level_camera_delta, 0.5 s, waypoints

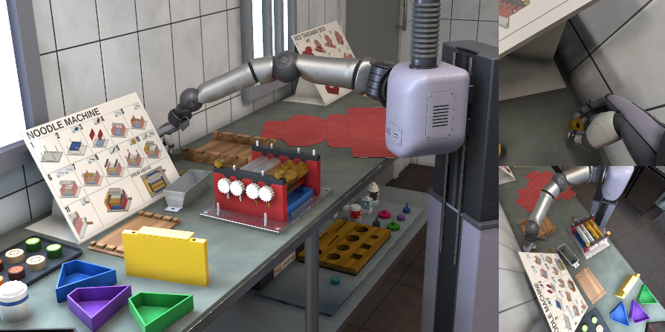R -282 675 1910, 0 100 0, -98 0 18, 18, tips 13 24 105, 20 54 106, 5 55 106, -9 36 47. Base. Camera 714, -1 35 94, 100 3 0

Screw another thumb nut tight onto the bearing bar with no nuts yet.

R514355489500453500485t501517495i499492498m499491497r500500500 B500500500
